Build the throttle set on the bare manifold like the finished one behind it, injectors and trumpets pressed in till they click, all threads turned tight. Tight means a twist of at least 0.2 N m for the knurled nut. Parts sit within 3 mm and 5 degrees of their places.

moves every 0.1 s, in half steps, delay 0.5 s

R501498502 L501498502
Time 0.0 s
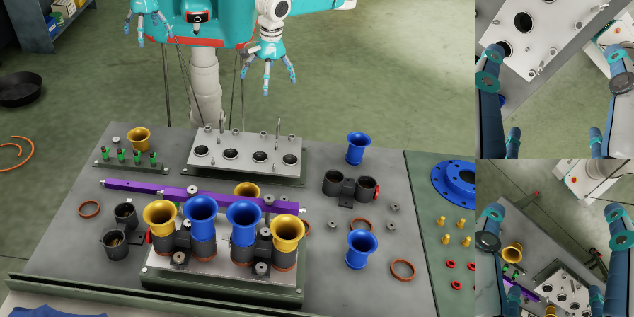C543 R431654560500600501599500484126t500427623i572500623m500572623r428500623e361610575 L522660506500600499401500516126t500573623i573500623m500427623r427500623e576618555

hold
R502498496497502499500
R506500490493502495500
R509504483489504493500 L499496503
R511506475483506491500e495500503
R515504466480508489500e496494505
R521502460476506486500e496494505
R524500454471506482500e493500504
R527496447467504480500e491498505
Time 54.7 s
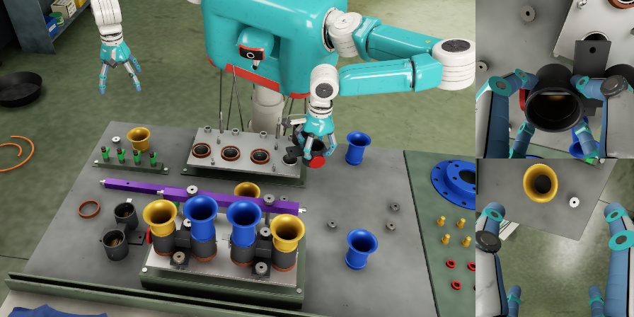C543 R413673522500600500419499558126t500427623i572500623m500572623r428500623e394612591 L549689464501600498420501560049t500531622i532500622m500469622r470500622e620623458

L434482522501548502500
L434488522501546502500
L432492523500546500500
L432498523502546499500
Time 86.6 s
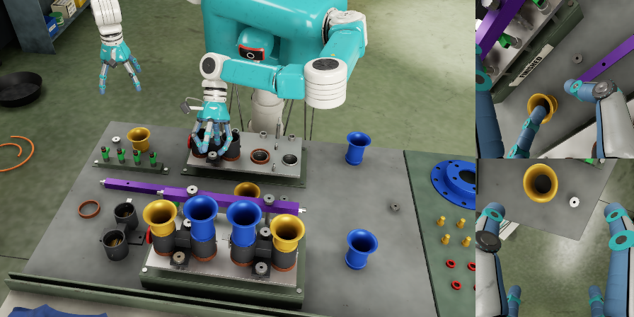C543 R413673522500600500419499558126t500427623i572500623m500572623r428500623e394612591 L483682452491576436401500515034t500523623i595500610m500477623r404500609e550628451

Le498494501
hold
hold
L499508503
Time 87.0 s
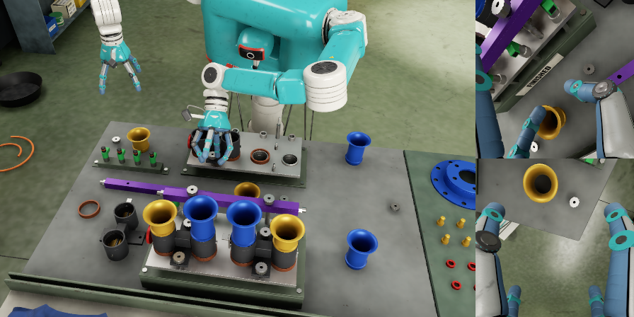C543 R413673522500600500419499558126t500427623i572500623m500572623r428500623e394612591 L483685449490573432401500515034t500523623i595500610m500477623r404500609e550630451

L498518504
L499524503
L499524505
L489514520
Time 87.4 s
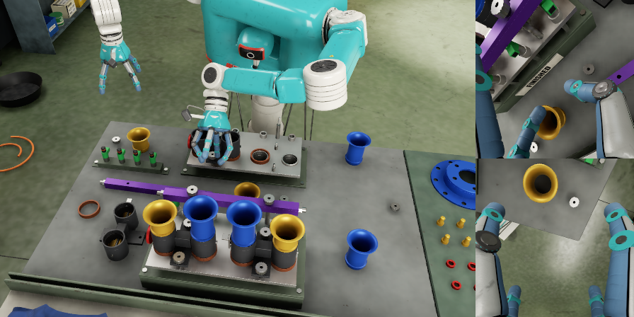C543 R413673522500600500419499558126t500427623i572500623m500572623r428500623e394612591 L483685449490573432401500515034t500523623i595500610m500477623r404500609e550629451

L476502535
L464498546
L460498551r495500496
L478498545
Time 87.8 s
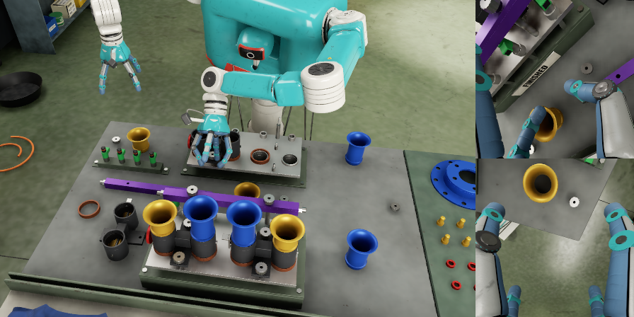C543 R413673522500600500419499558126t500427623i572500623m500572623r428500623e394612591 L483689449490573432401500515034t500523623i595500610m500477623r404500609e549632451

L503496526r485500489
L521494492r489500491
L531498470r495500496
L536498458
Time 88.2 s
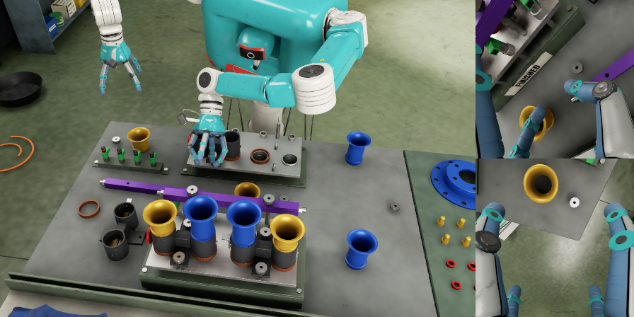C543 R413673522500600501419499558126t500427623i572500623m500572623r428500623e394612591 L477691455490572432401501515034t500523623i595500610m500477623r419500620e541634455

L540498454r503500503
L526498457r506500507
L498498473r507500508
L480498509r506500506
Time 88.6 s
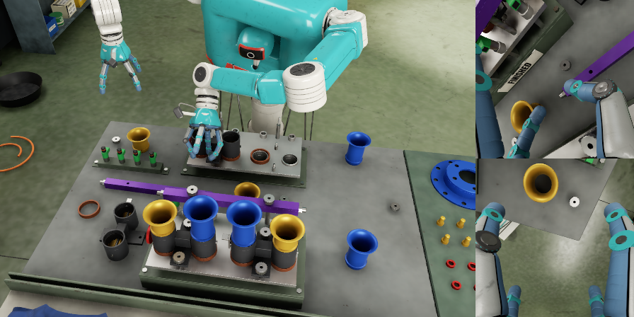C543 R413673522500600500419499558126t500427623i572500623m500572623r428500623e394612591 L478691458490573433401500515034t500523623i595500610m500477623r401500606e543633454

L472494535r503500503
L464496546
L461498548r495500496
L477498544r488500491
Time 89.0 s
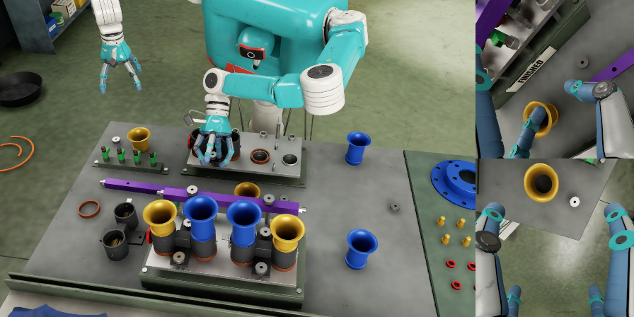C543 R413673522500600500419499558126t500427623i572500623m500572623r428500623e394612591 L484691450490574433401500515034t500523623i595500610m500477623r400500605e549633451

L503496529503500501500r485500489
L520494495r490500491
L530498471r495500496
L536498458r499500499
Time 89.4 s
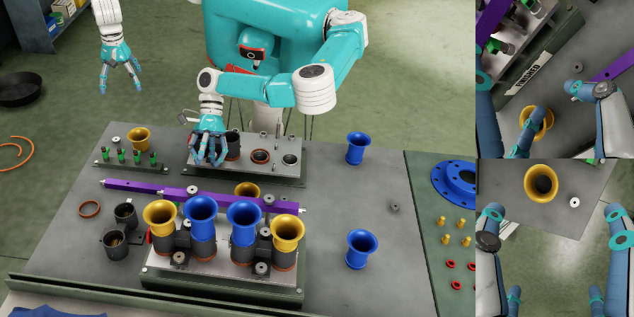C543 R413673522500600501419499558126t500427623i572500623m500572623r428500623e394612591 L477691455490572432401501515034t500523623i595500610m500477623r418500619e541634455

L542498453
L528498456r508500509
L500500472r509500509
L480500509
